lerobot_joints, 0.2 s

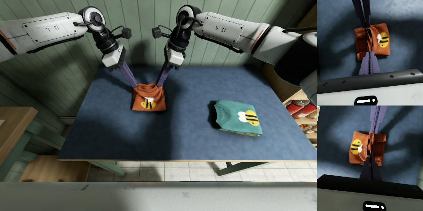R joints 88 15 -89 62 -74 79 -46, 549 -5 88, -9 34 -94, 100 4 -8, 5. L joints 93 31 -97 73 -68 75 -48, 545 110 88, -7 -35 -94, -100 -4 9, 3. Torso joints 320. Base. Head 0 54. Camera 143 0 479, 58 0 -81, 0 -100 0
{"right_j1.pos": 88.1, "right_j2.pos": 14.6, "right_j3.pos": -89.2, "right_j4.pos": 62.0, "right_j5.pos": -74.1, "right_j6.pos": 78.5, "right_j7.pos": -45.8, "right_grip.pos": 4, "left_j1.pos": 92.5, "left_j2.pos": 30.9, "left_j3.pos": -97.0, "left_j4.pos": 73.0, "left_j5.pos": -67.9, "left_j6.pos": 75.0, "left_j7.pos": -48.1, "left_grip.pos": 2, "t1.pos": 319.7, "forward.pos": 0.0, "left.pos": 0.0, "turn_left.pos": 0.0, "pan.pos": -0.1, "tilt.pos": 54.4}

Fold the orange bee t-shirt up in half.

{"right_j1.pos": 86.6, "right_j2.pos": 12.8, "right_j3.pos": -89.2, "right_j4.pos": 57.2, "right_j5.pos": -74.0, "right_j6.pos": 78.4, "right_j7.pos": -49.1, "right_grip.pos": 5, "left_j1.pos": 90.9, "left_j2.pos": 28.7, "left_j3.pos": -97.0, "left_j4.pos": 68.1, "left_j5.pos": -67.7, "left_j6.pos": 75.3, "left_j7.pos": -50.9, "left_grip.pos": 0, "t1.pos": 319.8, "forward.pos": 0.0, "left.pos": 0.0, "turn_left.pos": 0.0, "pan.pos": -0.1, "tilt.pos": 54.4}
